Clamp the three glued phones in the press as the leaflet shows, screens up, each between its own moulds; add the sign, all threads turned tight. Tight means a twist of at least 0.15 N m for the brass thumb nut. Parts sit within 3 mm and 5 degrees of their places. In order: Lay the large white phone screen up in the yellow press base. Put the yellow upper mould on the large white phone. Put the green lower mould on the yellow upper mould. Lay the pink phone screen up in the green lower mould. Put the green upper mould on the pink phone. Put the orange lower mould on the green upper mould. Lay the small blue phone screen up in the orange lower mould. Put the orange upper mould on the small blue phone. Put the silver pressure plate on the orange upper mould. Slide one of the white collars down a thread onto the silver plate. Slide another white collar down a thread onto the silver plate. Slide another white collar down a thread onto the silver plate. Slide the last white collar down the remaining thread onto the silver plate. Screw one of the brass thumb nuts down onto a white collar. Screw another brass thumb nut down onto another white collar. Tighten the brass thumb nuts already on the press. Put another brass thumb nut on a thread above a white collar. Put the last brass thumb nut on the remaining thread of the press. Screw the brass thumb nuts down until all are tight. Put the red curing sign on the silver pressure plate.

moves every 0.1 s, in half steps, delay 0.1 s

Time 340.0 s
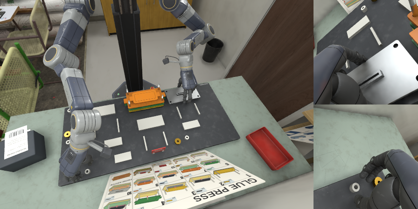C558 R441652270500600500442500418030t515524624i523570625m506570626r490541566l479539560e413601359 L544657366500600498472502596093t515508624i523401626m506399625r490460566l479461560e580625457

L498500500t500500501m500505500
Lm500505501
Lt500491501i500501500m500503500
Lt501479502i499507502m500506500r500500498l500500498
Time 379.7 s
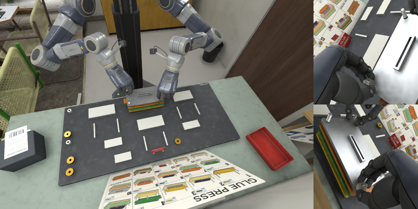C558 R471641356500600500576500435009t515534624i524559625m506557625r490543556l478542551e379620382 L514641349500600500534500594008t515467624i524444625m506442625r490457556l478458551e578614425

hold
R500498502
Rt500505499i499497499m500497499 L500498502t501494498i499504499m500502499
Rt500501500i500499500m500499500 Lt501500500i500501500m500501500
R500496502t500499500i500502500m500502500 Lt500502500i500499500m500498500
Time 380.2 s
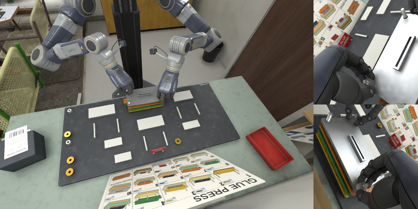C558 R471641356500600500576500435009t515534624i524559625m506557625r490543556l478542551e379620382 L514641349500600500534500594009t515467624i524444626m506442625r490457556l478458551e578614425

Rt500498500i500503500m500503500 Lt500502500i500497500m500497500
R496490499500498500500t500496500i500504500m500504500 L500486500t500503500i500496500m500496500
R489478491500496500500t500492500i500508500m500510500r500499502l500499501 L501466494500496500500t500507500i500489500m500492500r500501502l500501501
R472474476500492500500r500497503l500499503e476478501 L509460475500490500500t500509500i499487500m500489500r501504503l500501503e500468472
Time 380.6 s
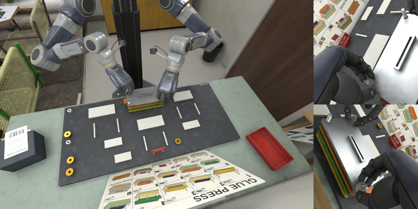C558 R471640356500600500577500436015t515531624i524562625m506560625r490543556l478542551e379619381 L515640349500600500534500594015t515470624i525441626m506439626r490457556l478458551e578613425

R449486453500486500500t500496500r500498506l500499503 L519470447500486500500t500506500r500501505
R433498437500482500500i500502500r500499504l501498506 L526486426500482500500r500501503l501501506
R428506431500480500500l500500503 L529504415500480500500r500499505
R426510430500478500500r500500502l500500503 L532516413500480500500l500500503e476486461
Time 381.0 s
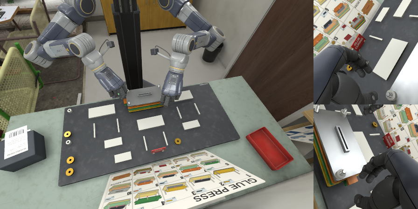C558 R461637347500600500583500444029t515525624i524569625m506569625r490540561l478540555e372616385 L519634338500600500524500597034t515478624i524429626m506428626r490459560l478460555e576607417

R426512430500478500500r500500502 L534524414498478500500r500499503l500500502e475488463
R428514431500478500500r500500502 L533530417498478498500r500500502e469494464
R428516431498478500500r500500502l501500501 L531536417498480498500e462496461
R428520431498478500500r500500502 L528542423498480500500r500501501l501501501e461498463
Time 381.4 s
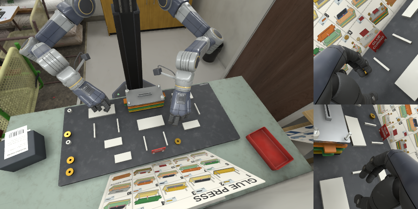C558 R445640330500600501591500458030t515524625i524569625m506569625r490540564l478540558e367614389 L526639319500600501508499600035t515478624i524428626m506428626r490459565l478460559e570605409

R428520431498478500500r500500502 L527544434498480500500r500501501e461500467
R428520431498480500500l500499501 L521540451498484498500
R430522433500480502500 L512534470498490498500
R433524437500480502500 L506526485498494500500
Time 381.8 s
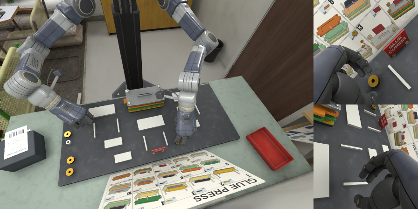C558 R429644314501600500596499473030t515524625i524569625m506569625r490540566l479539559e369611385 L531648304500600501494499600035t515478624i524428626m506428626r490460566l479461560e562604401

R437524440498480500500 L504512497498496500500
R449522451498484500500
R463518467498488502500
R477514483498492502500
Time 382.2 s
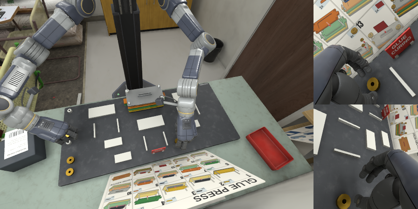C558 R415650301501600501599499488030t515524625i524569625m506569625r490540566l478539560e376606375 L532652301500600500491500600035t515478624i524428626m506428626r490460566l479461560e560606401

hold
hold
hold
hold
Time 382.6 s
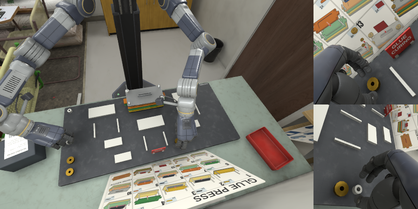C558 R412652298500600500600500491030t515524625i524569625m506569625r490540566l478539560e378604373 L532652301500600500491500600035t515478624i524428626m506428626r490460566l479461560e561606401

R500512500t500505500i500496500m500495500
R502524498
R502528500t500505500i500496500m500495500e511502492
R502524502t500505500i500495500m500495500
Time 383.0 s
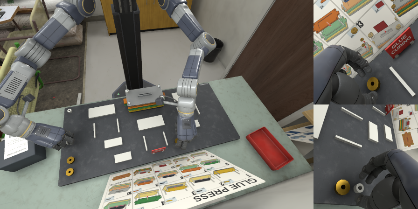C558 R412655298500600500600500491023t515528625i524566625m506565625r490540566l478539560e379605372 L532652301500600500491500600035t515478624i524428626m506428626r490460566l479461560e561606401

R502512502t500504500m500495500
Rt500505500i500495500m500495500
R500498502t500505500i500495500m500495500
Rt500503500i500495500m500495500
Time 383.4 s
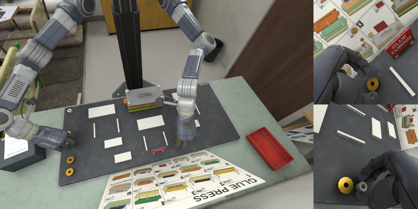C558 R413658297500600500600500491012t515533625i524561625m506560626r490540566l478539560e380605372 L532652301500600500491500600035t515478624i524428626m506428626r490460566l479461560e561606401

Rt500503499i499499500m500499499
Rt500508497i499498499m500497498r500500498l501500499
Rt501513496i499496498m500496497r500500497l501500497
Ri499495498m500495497r500500497
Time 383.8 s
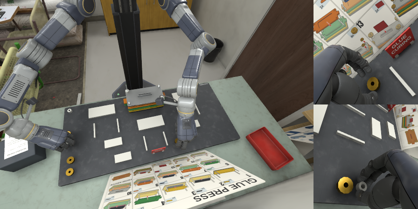C558 R412658297500600500600500491010t515534625i524560626m506558626r490540566l479539559e380605372 L532652301500600500491500600035t515478624i524428626m506428626r490460566l479461560e561606401

Ri499494498m500494498r500500497l501500497
Rm500494498r500500497
Rr500500497l501501498
Rr500500497l500500498
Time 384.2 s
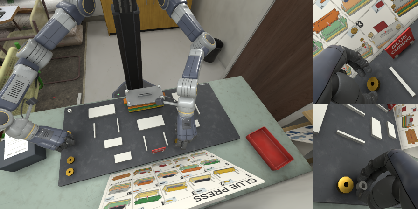C558 R412658297500600500600500491008t516535624i524560625m506558625r490540562l479539556e380605372 L532652301500600500491500600035t515478624i524428626m506428626r490460566l479461560e561606401

hold
Rr500501497l500500498
R503498504
R505496503
Rr499501499l500501499
